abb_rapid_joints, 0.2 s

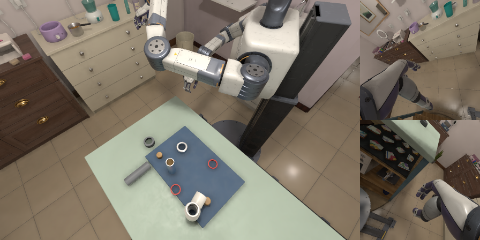R joints 36 42 -70 129 36 -63 20, 355 -30 732, 0 0 -100, 50 87 1, 31, tips 15 23 124, 24 69 125, 7 70 125, -10 40 66, -22 39 60. L joints 94 1 -70 74 53 -97 65, 619 -82 1050, 0 0 -100, -100 0 0, 96, tips 15 12 123, 24 -105 124, 6 -106 125, -10 -40 66, -21 -39 60. Torso joints 604. Base. Camera 121 712 1529, 23 -51 -83, -94 -35 -4
T_ROB_R: MoveAbsJ [36.1,41.5,-70.4,129.5,36.1,-63.0,19.7], vmax, fine, tool0;
T_ROB_R: g_MoveTo 31.4;
T_ROB_R: Set_thumb [14.8,23.4,124.0];
T_ROB_R: Set_index [23.9,69.5,124.9];
T_ROB_R: Set_middle [6.5,70.1,124.8];
T_ROB_R: Set_ring [-9.7,39.9,66.1];
T_ROB_R: Set_little [-21.6,38.9,59.6];
T_ROB_L: MoveAbsJ [93.8,1.2,-69.7,74.0,52.6,-96.8,64.5], vmax, fine, tool0;
T_ROB_L: g_MoveTo 96.0;
T_ROB_L: Set_thumb [15.1,12.3,123.0];
T_ROB_L: Set_index [24.0,-105.5,124.3];
T_ROB_L: Set_middle [6.1,-106.2,125.3];
T_ROB_L: Set_ring [-9.7,-40.3,66.1];
T_ROB_L: Set_little [-20.9,-38.6,60.3];
Set_torso [603.6];
Set_base [0.0,0.0,0.0];

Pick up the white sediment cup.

T_ROB_R: MoveAbsJ [36.5,41.6,-70.2,130.0,36.5,-63.6,19.9], vmax, fine, tool0;
T_ROB_R: g_MoveTo 31.5;
T_ROB_R: Set_thumb [15.0,24.2,124.0];
T_ROB_R: Set_index [23.4,70.3,125.6];
T_ROB_R: Set_middle [6.6,70.1,124.8];
T_ROB_R: Set_ring [-9.7,39.8,66.4];
T_ROB_R: Set_little [-21.2,38.6,59.2];
T_ROB_L: MoveAbsJ [94.2,1.1,-69.4,73.7,52.8,-97.1,64.2], vmax, fine, tool0;
T_ROB_L: Set_thumb [15.1,12.0,123.1];
T_ROB_L: Set_index [24.1,-105.5,124.3];
T_ROB_L: Set_middle [6.2,-106.2,125.3];
T_ROB_L: Set_ring [-9.5,-40.4,66.6];
T_ROB_L: Set_little [-20.8,-38.5,60.9];
Set_torso [578.7];
